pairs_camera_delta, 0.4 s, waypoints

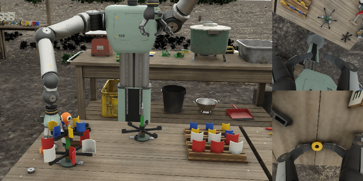R -414 249 1500, -2 95 31, 8 32 -95, 26, tips 0 -24 129, 23 101 131, 0 20 130, -23 100 131. L 80 -278 1516, -1 95 31, -95 8 -29, 26, tips 0 23 129, 23 -102 129, 0 -21 131, -23 -100 131. Base. Camera 1550, 1 -95 -31

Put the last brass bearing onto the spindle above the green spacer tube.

R: position x=+0 y=+1 z=+1 rotation rx=+0.3 ry=+0.0 rz=+0.0 grip=-18 thumb thumb_x=+0 thumb_y=+2 thumb_z=-1 index index_x=+0 index_y=+0 index_z=-1 middle middle_x=+0 middle_y=-5 middle_z=-2 ring ring_x=+0 ring_y=+1 ring_z=-2 | L: position x=+0 y=+0 z=+0 rotation rx=+0.0 ry=+0.0 rz=-0.1 grip=-1 thumb thumb_x=+0 thumb_y=+0 thumb_z=+0 index index_x=+0 index_y=+0 index_z=+0 middle middle_x=+0 middle_y=+0 middle_z=+0 ring ring_x=+0 ring_y=-3 ring_z=-3 | base forward=+0 left=+0 turn_left=+0.0
